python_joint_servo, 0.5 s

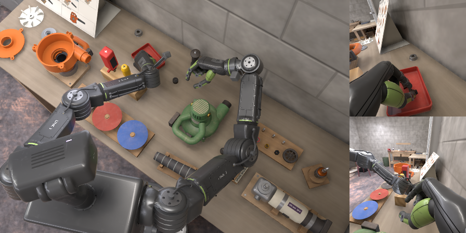R joints 58 36 -33 60 116 -95 -34, 516 -193 222, -45 54 -71, 48 82 31, 12, tips 15 28 124, 15 66 125, 7 44 74, -10 40 66, -22 39 60. L joints 68 -4 -92 46 19 -74 133, 679 17 36, 46 -14 -87, -54 -83 -15, 2, tips 16 -35 125, 17 -58 126, 6 -45 63, -10 -43 56, -22 -42 51. Torso joints 449. Base. Camera -42 -301 1363, 34 12 -93, 20 -98 -5
right.servo_j([1.013, 0.622, -0.573, 1.040, 2.023, -1.651, -0.588])
right.gripper.move(0.012)
right.move_thumb(0.015, 0.028, 0.124)
right.move_index(0.015, 0.066, 0.125)
right.move_middle(0.007, 0.044, 0.074)
right.move_ring(-0.010, 0.040, 0.066)
right.move_little(-0.022, 0.039, 0.060)
left.servo_j([1.189, -0.064, -1.607, 0.807, 0.338, -1.290, 2.322])
left.gripper.move(0.002)
left.move_thumb(0.016, -0.035, 0.125)
left.move_index(0.017, -0.058, 0.126)
left.move_middle(0.006, -0.045, 0.063)
left.move_ring(-0.010, -0.043, 0.056)
left.move_little(-0.022, -0.042, 0.051)
torso.move(0.449)
base.move(0.000, 0.000, 0.000)

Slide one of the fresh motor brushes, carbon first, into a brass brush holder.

right.servo_j([1.013, 0.623, -0.573, 1.042, 2.023, -1.650, -0.586])
right.move_thumb(0.016, 0.027, 0.124)
right.move_index(0.015, 0.066, 0.126)
right.move_middle(0.007, 0.043, 0.074)
right.move_little(-0.021, 0.039, 0.059)
left.servo_j([1.230, -0.036, -1.622, 0.877, 0.378, -1.326, 2.316])
left.gripper.move(0.012)
left.move_thumb(0.015, -0.028, 0.125)
left.move_index(0.016, -0.066, 0.125)
left.move_middle(0.006, -0.044, 0.072)
left.move_ring(-0.010, -0.041, 0.064)
left.move_little(-0.021, -0.039, 0.056)
torso.move(0.448)
